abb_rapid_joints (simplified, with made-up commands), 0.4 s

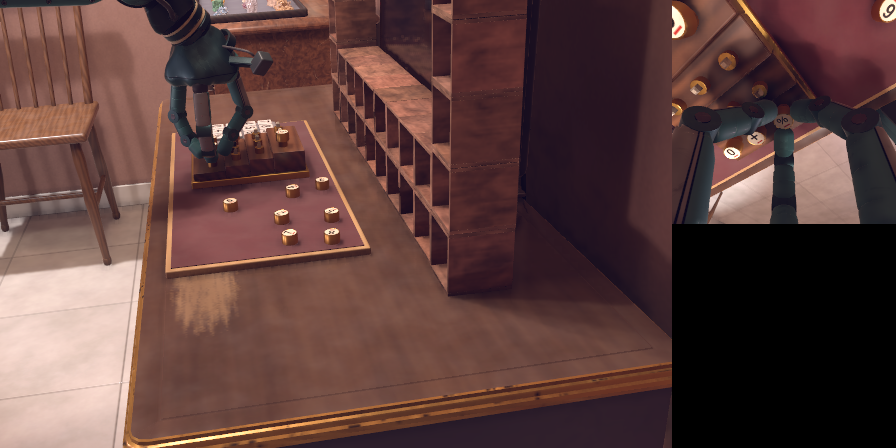R joints 43 -10 96 12 -48 162, 314 -196 814, 0 0 -100, -87 50 0, 16, tips 0 -15 150, 13 7 151, -17 10 152. Torso joints 804. Base. Camera -482 -825 1143, 80 45 -41, 47 -88 -5
MoveAbsJ [43.1,-9.8,96.3,11.6,-47.6,161.8], v10, fine, tool0;
g_MoveTo 16.5;
Set_thumb [0.0,-15.4,150.1];
Set_index [13.0,7.5,150.7];
Set_middle [-16.7,9.6,151.7];
Set_torso [803.6];
Set_base [0.0,0.0,0.0];

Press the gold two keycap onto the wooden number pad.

MoveAbsJ [47.1,-9.2,100.4,17.5,-55.0,152.4], v80, fine, tool0;
g_MoveTo 24.8;
Set_thumb [0.0,-20.4,151.2];
Set_index [17.8,10.5,151.7];
Set_middle [-19.7,11.6,151.8];
Set_base [-0.2,0.0,0.0];
